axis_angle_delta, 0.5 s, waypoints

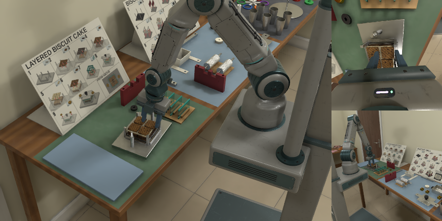R 434 117 869, 14 0 -99, -99 1 -14, 45. Base. Camera -145 1244 1982, 32 -70 -64, -91 -42 1

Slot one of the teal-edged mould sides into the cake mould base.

position: 0.3 -0.1 0.0
base: 0.0 0.0 0.0
